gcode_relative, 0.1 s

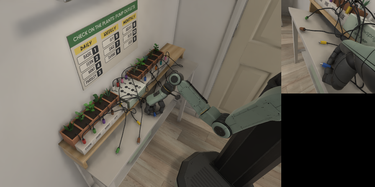R 284 -465 1, 9 19 -98, 88 -48 -1, 2, tips 22 40 129, 24 68 131, 8 53 85, -13 49 76. Base. Camera 733 48 884, -39 -57 -72, -83 56 0

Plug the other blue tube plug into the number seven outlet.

G91 G1 X0.0 Y0.1 Z2.3 A0.0 B0.0 C0.0 S0.0
